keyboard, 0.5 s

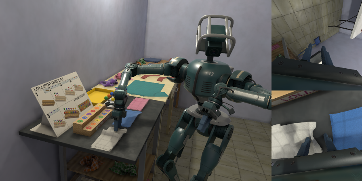R -68 645 1156, -2 100 -7, 30 7 95, 43. L 341 478 889, -42 82 -39, -60 -57 -56, 28. Base. Camera 659, 2 33 94, 100 -7 0

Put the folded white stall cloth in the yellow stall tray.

R> a5 r2 s15 i1 e1 l1
